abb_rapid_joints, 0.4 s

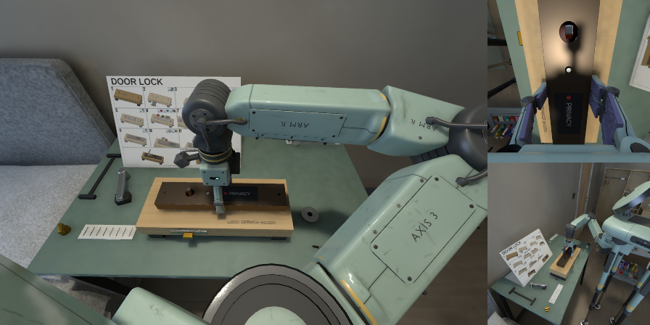R joints 38 110 -69 138 -62 88 -7, 455 180 119, 0 0 -100, 94 35 0, 65. Torso joints 606. Base. Head 22 48. Camera 229 30 533, 62 25 -74, 37 -93 0
MoveAbsJ [37.6,109.5,-69.0,138.1,-61.7,88.5,-6.8], vmax, fine, tool0;
g_MoveTo 65.1;
Set_torso [605.7];
Set_base [0.0,0.0,0.0];
Set_head [22.0,48.1];

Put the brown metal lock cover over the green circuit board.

MoveAbsJ [37.4,109.1,-70.4,138.8,-63.0,87.7,-6.5], vmax, fine, tool0;
g_MoveTo 55.6;
Set_base [-0.1,-0.1,0.0];
Set_head [21.8,48.0];
